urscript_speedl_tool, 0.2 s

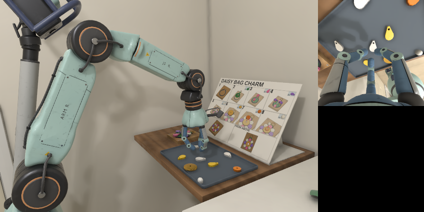R 123 331 758, 8 100 5, -56 9 -83, 20, tips 0 -18 147, 15 9 147, -16 9 146. Base. Camera 390, -2 22 98, 100 7 0

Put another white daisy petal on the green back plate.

speedl(in_tool([0.007, 0.011, 0.039, -0.30, -0.11, 0.20]), a=5)
rq_move(219)
set_thumb([0.000, 0.000, 0.000])
set_index([0.000, 0.000, 0.000])
set_middle([0.000, 0.000, 0.000])
set_base([0.000, 0.000, 0.00])
